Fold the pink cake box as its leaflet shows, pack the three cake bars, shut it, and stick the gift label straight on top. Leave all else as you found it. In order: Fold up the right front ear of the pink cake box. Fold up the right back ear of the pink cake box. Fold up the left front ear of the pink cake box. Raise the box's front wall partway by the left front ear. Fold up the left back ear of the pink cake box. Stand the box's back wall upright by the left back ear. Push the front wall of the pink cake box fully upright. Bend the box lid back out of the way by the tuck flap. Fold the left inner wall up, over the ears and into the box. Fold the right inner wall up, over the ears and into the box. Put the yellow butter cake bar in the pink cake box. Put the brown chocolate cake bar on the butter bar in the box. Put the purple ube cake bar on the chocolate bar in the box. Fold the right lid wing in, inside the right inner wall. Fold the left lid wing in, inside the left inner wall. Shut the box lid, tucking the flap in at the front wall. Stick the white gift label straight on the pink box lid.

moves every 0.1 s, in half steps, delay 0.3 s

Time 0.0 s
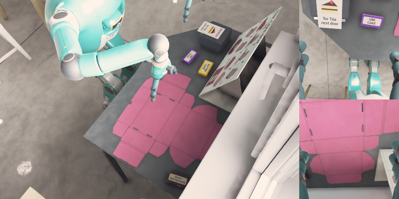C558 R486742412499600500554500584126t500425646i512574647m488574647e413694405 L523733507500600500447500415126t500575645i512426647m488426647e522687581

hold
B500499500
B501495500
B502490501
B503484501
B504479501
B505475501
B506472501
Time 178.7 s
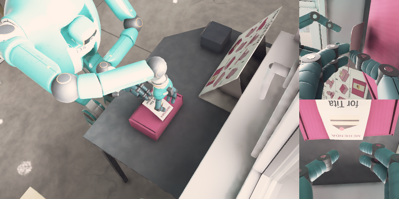C558 R488758398507600495558500582032t500475645i512524647m488524647e414685376 L468762412581512443490599507000t500508645i512494646m488493647e450758514

R494532506502500502500 L500518500
R498524502 L500512500
R500520500e504504506
R500520498e504504506
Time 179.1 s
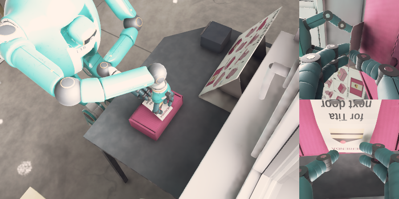C558 R484768400504600498558500582032t500475645i512524647m488524647e414690376 L468765413581512442490599507000t500508645i512494646m488493647e449758515

R500516500e504506504
R500512502e502508502
R500504500e502504500
hold
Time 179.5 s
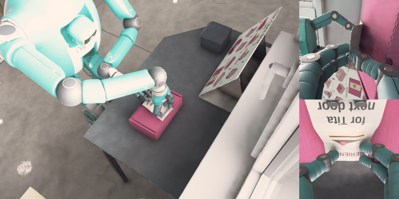C558 R484772400503600498558500582032t500475645i512524647m488524647e415692377 L468766413581512442490599507000t500508645i512494646m488493647e449758515

hold
hold
R500502498
R500504498t500500501
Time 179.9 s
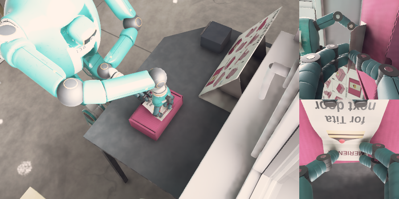C558 R484773400503600498558499582032t500475645i512524646m488524647e415692377 L468766413581512442490599507000t500508645i512494646m488493647e449758515

hold
R500506500 Lt500496498m500504498
hold
hold
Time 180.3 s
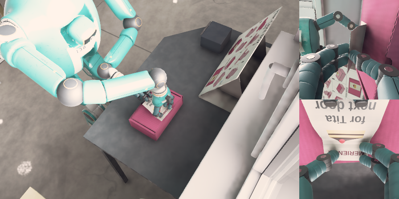C558 R484773400503600498558499582031t500475645i512524647m488524647e415692377 L468766413581512442490599507000t500508645i512494646m488493647e449758515

L500500498t500498499i500501500m500502499
R500506500500500500500t500499500 L502500498t500500501i500500501m500500501
L502498498t500502500i500498500m500498500
Lt500503500i500497500m500497500
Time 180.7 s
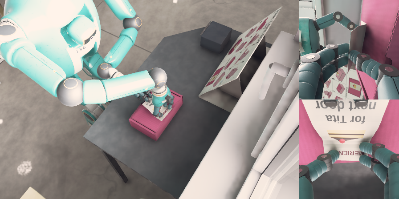C558 R484773400503600498558500582031t500476646i512524646m488524647e415692378 L468766413581512442490599507000t500508645i512494646m488493647e449758515

L489500509t500504500i500496500m500495500
L480502521t500509500i500492500m500491500e497506512
L485502537500490500500t500509500i500493500e491508515
Rt500499501i500500501 L500500548500480500500t500505500i500494500e483512513
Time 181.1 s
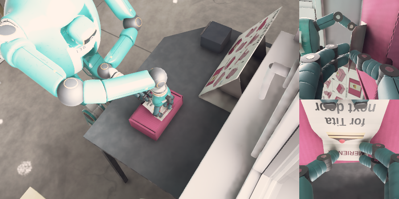C558 R484773400503600498558500582031t500475645i512524646m488524646e415692378 L468766413581512442490599507002t500510645i512492646m488491647e449758516

L514500555500470500500e477512510
L524502558500466500500
L528500556500464500500
L530502558502464500500
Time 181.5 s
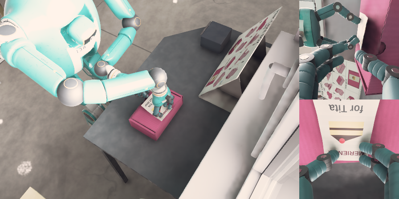C558 R484773400503600498558500582031t500475645i512523646m488524647e415692377 L466766421586512450490599506018t500518645i512484647m488483647e446761519

Rt500499500i500501500 L530500558500464500500m500500499e463514505
L530500558500464500500e445520508
L528500556500464500500e435522507
L524500550500468500500e440516503
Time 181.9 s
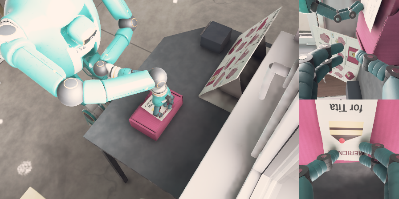C558 R484773400503600498558500582031t500475646i512523647m488524647e415692378 L472766435596512474488599503018t500518645i512483647m488483647e440763520

L516500529500480500500e462508501
hold
L500502500
Ri500502501
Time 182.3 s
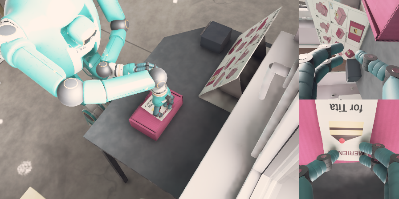C558 R484773400503600498558500582031t500475645i512523646m488524647e415692378 L478766446599512498488599500018t500518645i512483647m488483646e428766521

R500504500 L500500500
R496494502
R490482505
R477482516i500501500
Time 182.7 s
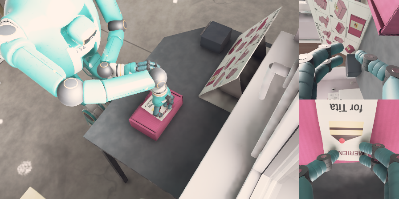C558 R484773400503600498558500582031t500475645i512524647m488524647e415692378 L478767447599512499488599500018t500518645i512483647m488483646e428767521

R466496523t500501500i500499499
R475516518
R489528507
R500522500
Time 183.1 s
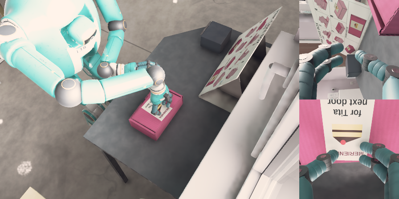C558 R481770402503600498558500582033t500474646i512525647m488524647e413690375 L478766447599512499488599500018t500518645i512483647m488483646e428767521

R500506500
R498494502
R492482505
R477480516
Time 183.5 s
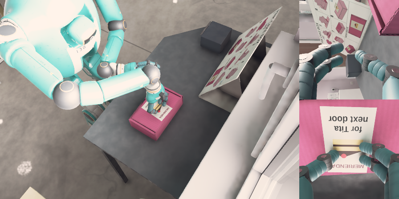C558 R479773404503600498558500582031t500475645i512524646m488524647e412692375 L478766447599512499488599500018t500518645i512483647m488483646e428766521

R462492525e489486485
R473516518e494500494
R492530505e500512502
R500524502
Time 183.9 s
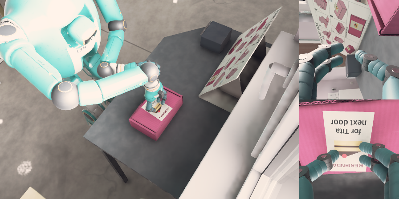C558 R475770406503600498558500582031t500475646i512524646m488524647e411689372 L478766447599512499488599500018t500518645i512483647m488483646e428767521

R500508502
R496494502
R489480507
R477478516
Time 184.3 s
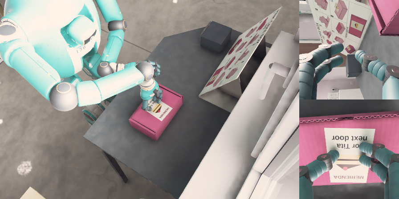C558 R473773408503600497558500582031t500475645i512524646m488524646e411690373 L478766447599512499488599500018t500518645i512483647m488483646e428766521

R464494523
R473518516
R492530505
R500524502
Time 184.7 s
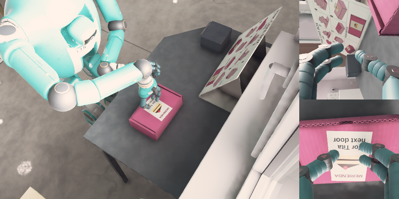C558 R469770411503600498558500582031t500475646i512524646m488524647e409688370 L478766447599512499488599500018t500518645i512483647m488483646e428767521

hold
hold
R502486500t500490500i500510500m500510500 L509488511t500509500i500491500m500491500
R504460494t500486500i500514500m500515500 L518472521t500513500i500487500m500487500
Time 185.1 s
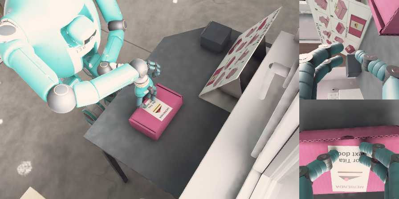C558 R467774412503600497558500582031t500475645i512524646m488524646e409690371 L478766447599512499488599500018t500518645i512483647m488483646e428766521

R522434476502500500500t500489500i500511500m500511500 L526458532t500511500
R537432459502500502500t500496500i500504500m500504500 L527452538
R550434446502500504500e508466507 L525456536
R553440442e513470511 L520468528
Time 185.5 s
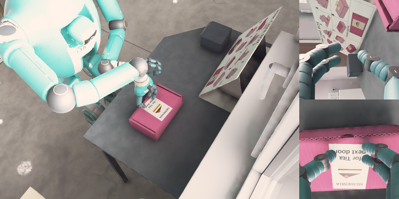C558 R468768411503600498558500582051t500465646i512533646m488533647e408687370 L481763450599513499487599500036t500527645i512475647m488474646e430767525

R548446450502500502500e513478513 L511482517500500498500
R539458459
R522476478
R507494492
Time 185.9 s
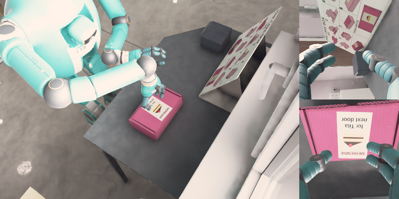C558 R478755399501600499558500582054t500464646i512535646m488535647e410681372 L486754457599513499487599500043t500531645i512471647m488470646e433766529

hold
R500500500500500500500
hold
hold
